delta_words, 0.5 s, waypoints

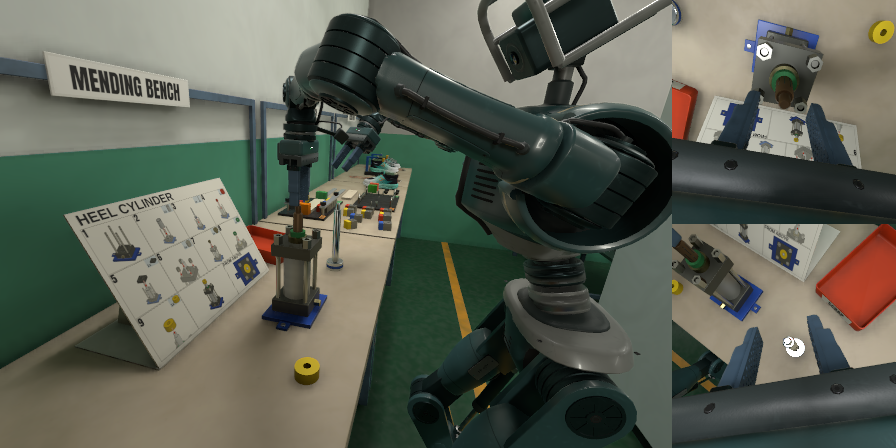R 21 114 930, -55 77 -33, -52 0 86, 46. L -71 157 682, 0 100 -1, -25 -1 -97, 47. Base. Camera 430, 2 30 95, 100 -5 0

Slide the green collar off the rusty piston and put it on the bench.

R right 0 L down 75 away 1 tipaway 0 B500500500
